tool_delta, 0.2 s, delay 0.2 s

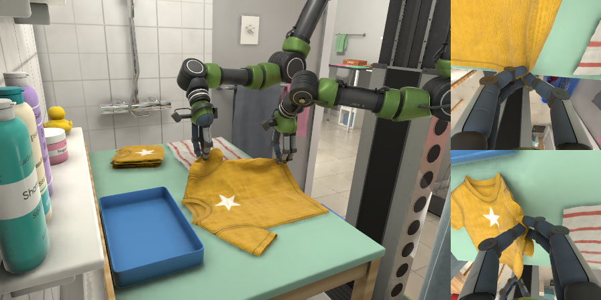R -53 325 853, 6 99 -12, -42 13 90, 0, tips 0 -8 145, 12 4 146, -12 4 146. L 181 351 905, 0 100 0, -43 0 90, 0, tips 0 4 145, 12 -7 147, -12 -7 146. Base. Camera 1238, 1 34 94, 100 -3 0

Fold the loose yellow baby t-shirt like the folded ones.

R500491420511500500500t500530480i500475485m500477487 L500518442500500500500t500469479i500525487m500523487 B500500500
